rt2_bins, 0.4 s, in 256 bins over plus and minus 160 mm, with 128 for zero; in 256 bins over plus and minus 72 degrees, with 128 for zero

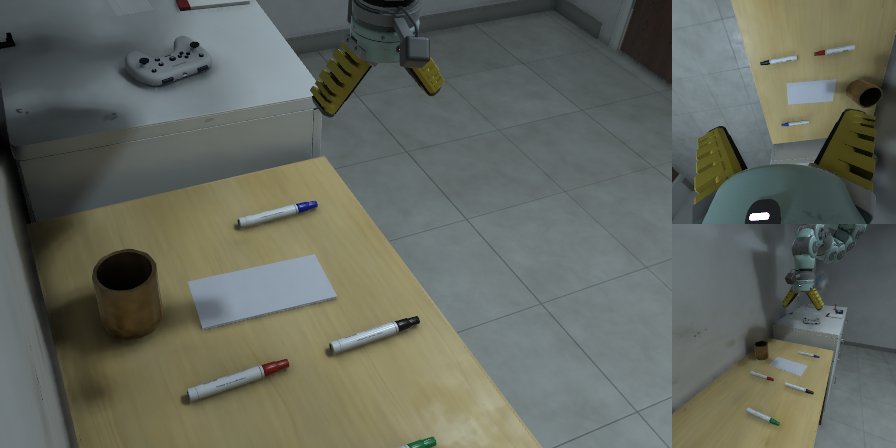R 383 -97 1118, 0 0 -100, 0 -100 0, 87. Camera 998 -461 1553, -67 35 -66, 42 90 5

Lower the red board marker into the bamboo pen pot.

0 128 128 99 128 128 128 1
